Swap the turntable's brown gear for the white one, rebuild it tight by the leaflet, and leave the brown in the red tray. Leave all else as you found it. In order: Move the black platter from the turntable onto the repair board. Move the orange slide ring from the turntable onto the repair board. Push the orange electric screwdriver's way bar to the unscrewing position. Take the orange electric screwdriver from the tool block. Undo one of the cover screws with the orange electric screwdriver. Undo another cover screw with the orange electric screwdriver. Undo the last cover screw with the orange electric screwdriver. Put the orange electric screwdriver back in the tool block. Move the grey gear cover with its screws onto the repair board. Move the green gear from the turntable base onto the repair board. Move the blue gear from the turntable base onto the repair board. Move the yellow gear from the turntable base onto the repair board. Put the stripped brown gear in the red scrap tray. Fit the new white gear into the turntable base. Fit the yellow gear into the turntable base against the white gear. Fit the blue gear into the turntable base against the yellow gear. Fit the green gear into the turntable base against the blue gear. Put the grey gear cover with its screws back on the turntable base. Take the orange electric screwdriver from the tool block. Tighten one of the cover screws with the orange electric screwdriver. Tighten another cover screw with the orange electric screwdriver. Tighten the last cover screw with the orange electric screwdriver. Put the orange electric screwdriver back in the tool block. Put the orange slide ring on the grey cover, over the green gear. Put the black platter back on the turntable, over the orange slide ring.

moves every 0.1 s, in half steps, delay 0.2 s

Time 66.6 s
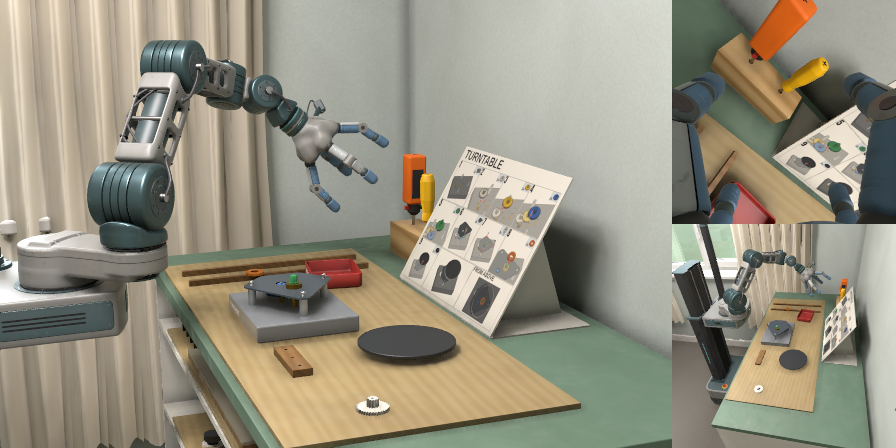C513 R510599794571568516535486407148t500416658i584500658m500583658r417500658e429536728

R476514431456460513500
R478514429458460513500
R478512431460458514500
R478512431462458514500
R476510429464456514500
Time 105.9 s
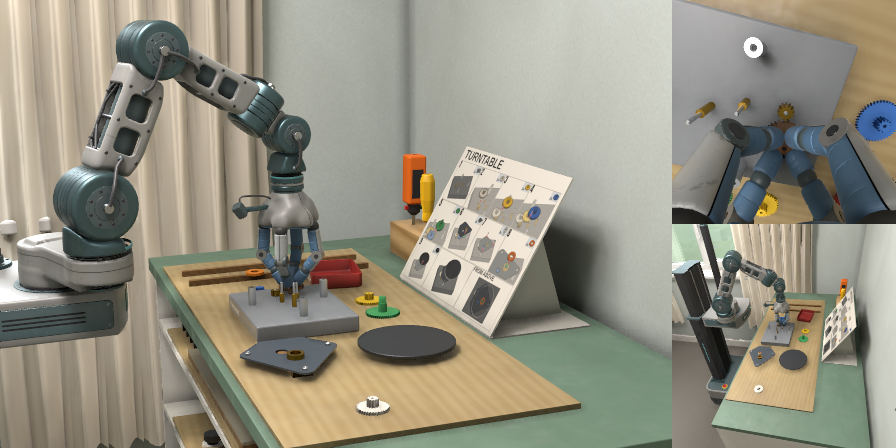C513 R478630721500600500525500597010t500487657i514500657m500515657r485500655e425527689

R521470551t500507497i490500495m500490495r506500498
R532488578m500489495e536518542
R538500595r507500497
R539506603t500507496i489500494m500488494
R541508605i491500495m500490495r505500497
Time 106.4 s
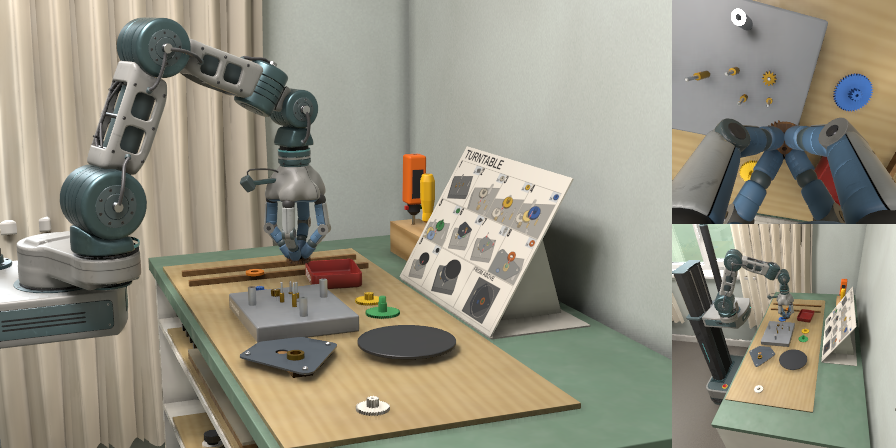C513 R483622733500600500525500597009t500487657i514500657m500515657r485500656e431529697

R541510603i490500494m500489494r507500496
R539512601
R536518591
R530524576
R521526551
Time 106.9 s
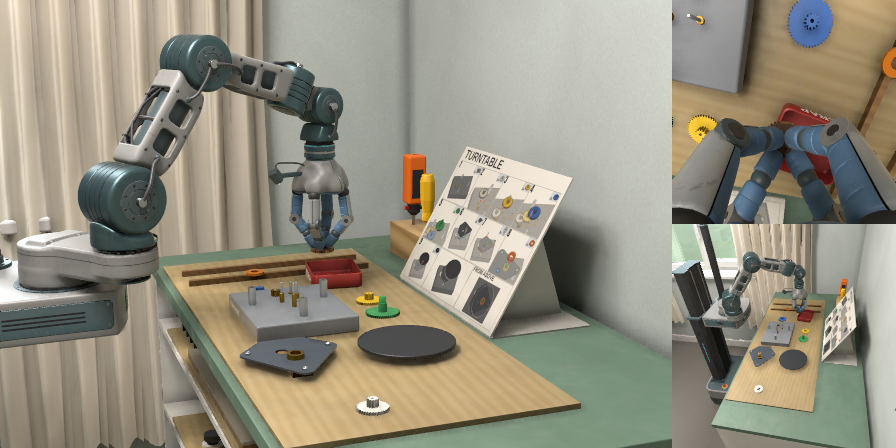C513 R494624760499600500525501597009t500487657i514500657m500515657r486500655e445537717

R511528527
R505518511t500506497i491500496m501490495r505500498
Rt500505498i493500497m501492496r503500499
Rm501492496
Rm501492496
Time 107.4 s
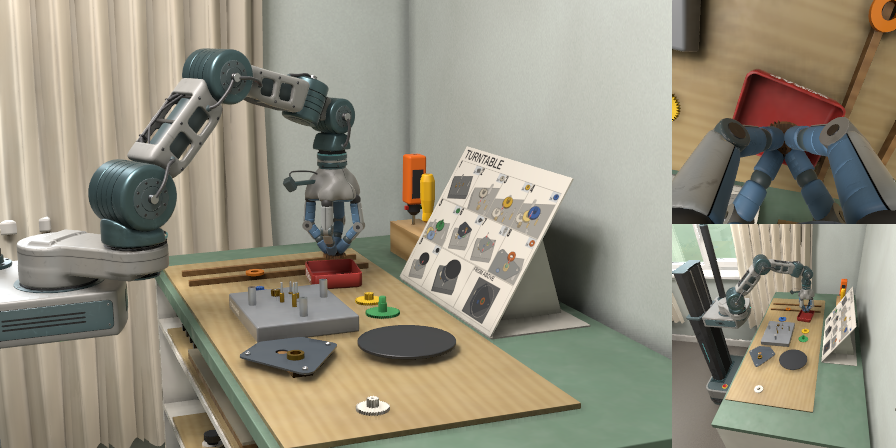C513 R498630770500600500525500597009t500487657i514500657m500515657r485500655e449541723

Rm501492496r504500498
R500508498
R498524498
R498536498
R500540498
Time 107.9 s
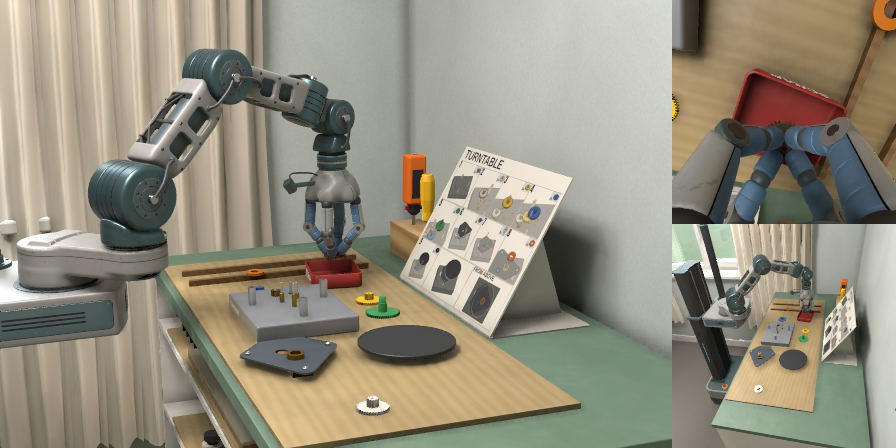C513 R498632770500600500525500597010t500487657i514500657m500515657r485500656e449542723

R500534498
R500528498
R498520500
R500516500
R500510500
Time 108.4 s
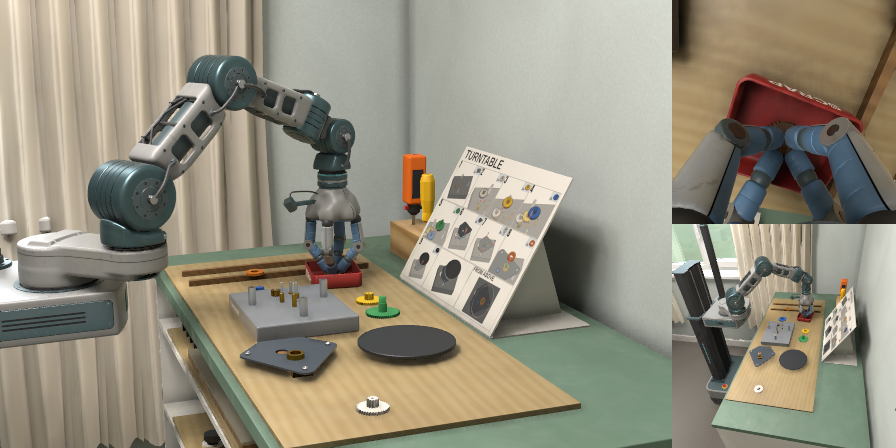C513 R498641769500600500525500597010t500487657i514500657m500515657r485500656e451544725

hold
Rm501491495r505500497
Rm501491496r504500498
hold
Rt500504498i495500498m501494497r503500499
Rt500501500i498500500m500498499r501500500
Rt500499500i501500500m500501500r499500500
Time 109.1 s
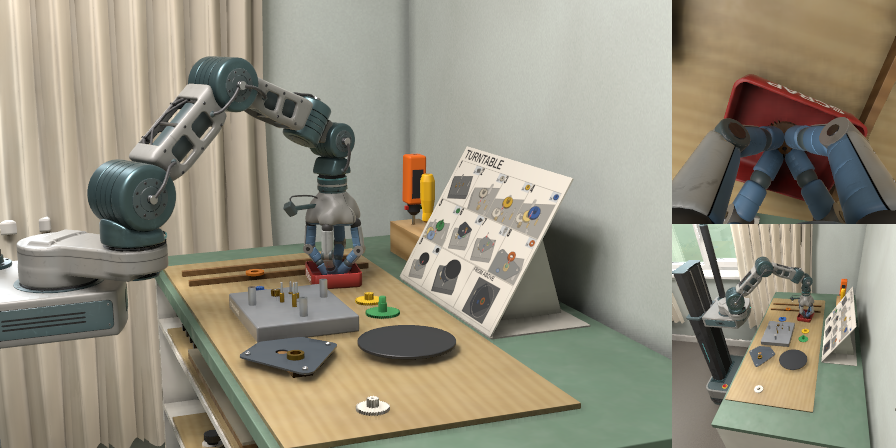C513 R498642769500600500525500597011t500486658i515500658m500516657r485500656e451545725

Rt500497500i503500500m500503500r497500500
Rt500495500i505500500m500505500r495500500
Rt500492500i507500500m500506500r493500501
Rt500491500i507500500m500503500r496500501
Rt500493500i506500500
Rt500498500i504500500r500500501
Rt500502500i501500500
